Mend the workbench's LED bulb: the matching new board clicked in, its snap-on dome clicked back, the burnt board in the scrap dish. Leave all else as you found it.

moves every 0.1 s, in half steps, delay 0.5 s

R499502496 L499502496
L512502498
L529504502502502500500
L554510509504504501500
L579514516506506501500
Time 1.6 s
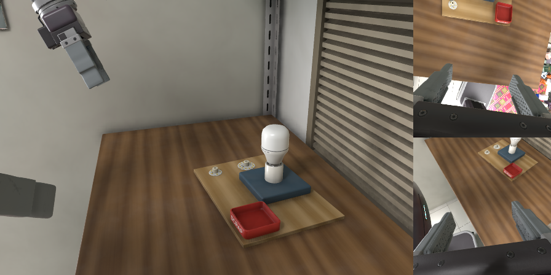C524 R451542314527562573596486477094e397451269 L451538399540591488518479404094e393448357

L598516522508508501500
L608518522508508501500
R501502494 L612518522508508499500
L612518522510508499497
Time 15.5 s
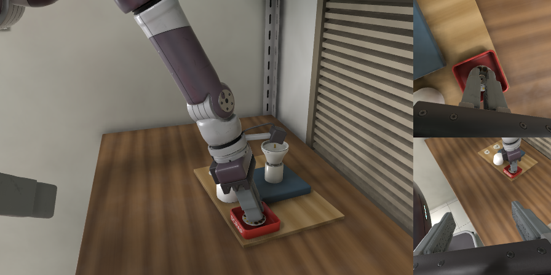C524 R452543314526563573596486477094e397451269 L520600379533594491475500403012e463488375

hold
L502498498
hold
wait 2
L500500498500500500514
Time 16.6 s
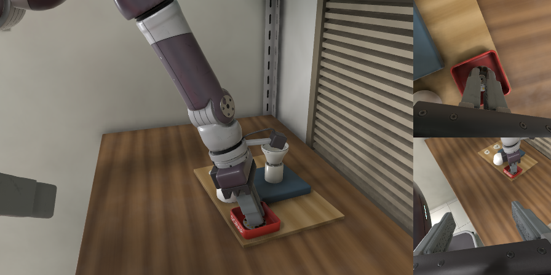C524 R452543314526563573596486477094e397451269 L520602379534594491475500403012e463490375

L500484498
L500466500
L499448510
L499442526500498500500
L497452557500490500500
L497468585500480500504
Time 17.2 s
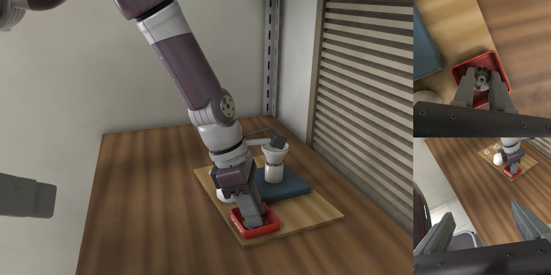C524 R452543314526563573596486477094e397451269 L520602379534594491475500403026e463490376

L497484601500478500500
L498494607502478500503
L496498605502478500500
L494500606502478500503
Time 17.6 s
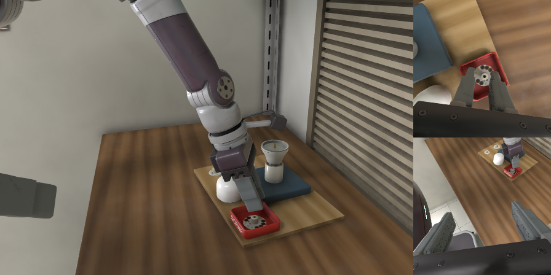C524 R452543314526563573596486477094e397451269 L520592382534594491476500403026e460483377

L494500606502478500500
L496504605502478498503
L494510598502478498500
L494516581502482500503
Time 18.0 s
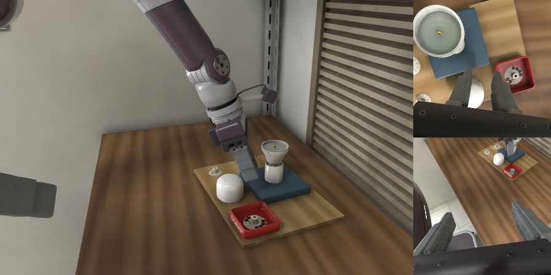C524 R452543314526563573596486477094e397451269 L520588402535594496490500401033e457482386

L497522555502490500500
L497524527
L497516508
hold
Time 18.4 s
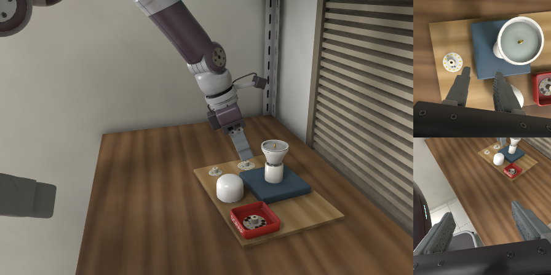C524 R452543314526563573596486477094e397451269 L520588427535593502507499400039e455487399

hold
hold
hold
hold
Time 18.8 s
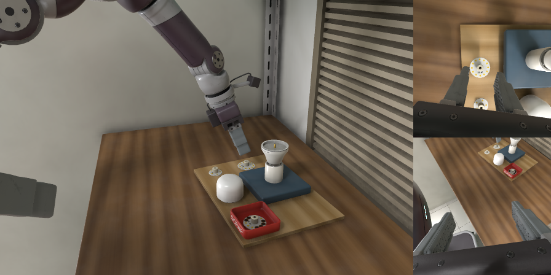C524 R452543314526563573596486477094e397451269 L520592437535594504514500401042e456492403

hold
L498500496
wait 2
L502512498500498500487
L506526499500498500484
L510536499500500500500
L514538500
L512534498
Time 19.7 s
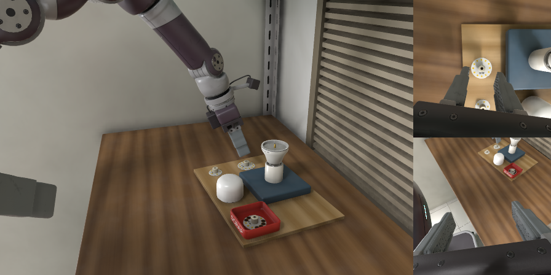C524 R452543314526563573596486477094e397451269 L520593438535593505514500401042e456492404

L506524497
L502512498
hold
hold
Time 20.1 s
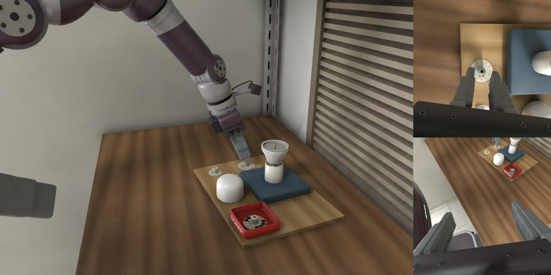C524 R452543314526563573596486477094e397451269 L521597438535594505514500401026e458497404

L498498498500500500474
hold
hold
hold
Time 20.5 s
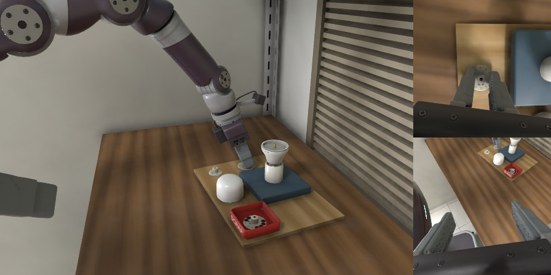C524 R452543314526563573596486477094e397451269 L523603438535594505514500401026e460502405

hold
hold
L498482496
L498460496
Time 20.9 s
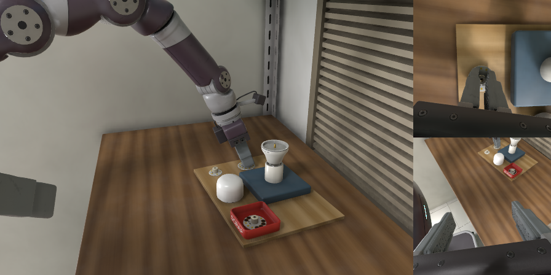C524 R452543314526563573596486477094e397451269 L523603438535594505514500401013e460502405

L501430494
L502408488
L511394474500504500500
L519398459500508500500
L530416436500514500500
L540440416500518500500
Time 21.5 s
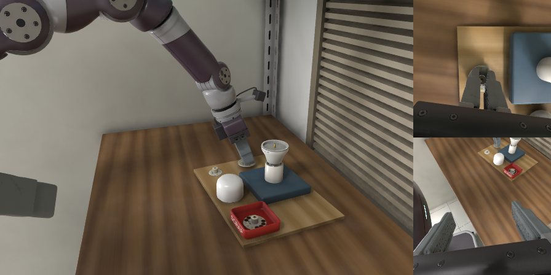C524 R452543314526563573596486477094e397451269 L523599438535593505514500401012e459499404

L544470408500520500500
L541494414500520500500
L527514440
L510524470498504500500
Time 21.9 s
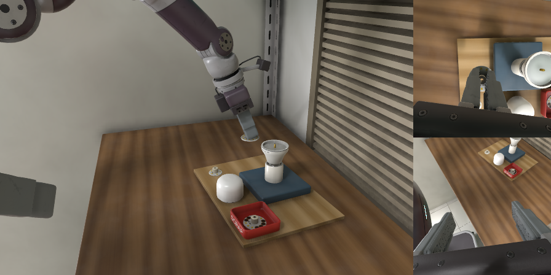C524 R451543314526563573596486477094e397451269 L526579434536593504512500401012e455486399

L501518490
L499508494
L498500496
L498500496
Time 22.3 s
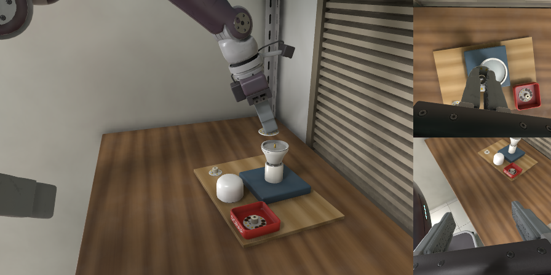C524 R452543314526563573596486477094e397451269 L534571416536593500498501400012e458483390

hold
L498506498
L498510498
L498512498
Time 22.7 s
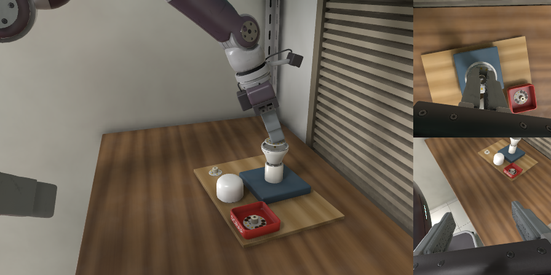C524 R452543314526563573596486477094e397451269 L536575413536593498496500400012e460485389

L498510496
hold
hold
hold
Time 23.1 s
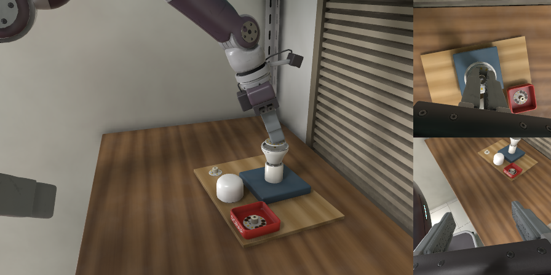C524 R452543314526563573596486477094e397451269 L536575413536593499496500400012e460485389

L498502498
L498506498
L498510498
L498512496
